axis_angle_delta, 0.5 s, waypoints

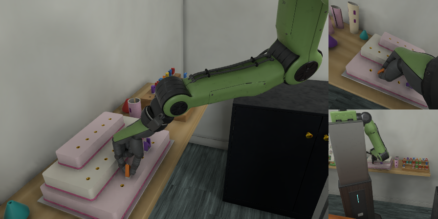R 366 -266 70, 10 19 -98, 85 -53 -1, 0, tips 15 36 124, 16 56 126, 7 44 65, -10 42 58. Base. Camera 328 193 478, -11 -87 -48, -99 15 -4

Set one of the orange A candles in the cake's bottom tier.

position: 0.0 0.0 0.2; gripper: 0.5; thumb: 0.0 -0.4 0.0; index: 0.0 0.4 0.0; middle: 0.0 -0.1 0.1; ring: 0.0 -0.1 0.1
base: 0.0 0.0 0.0
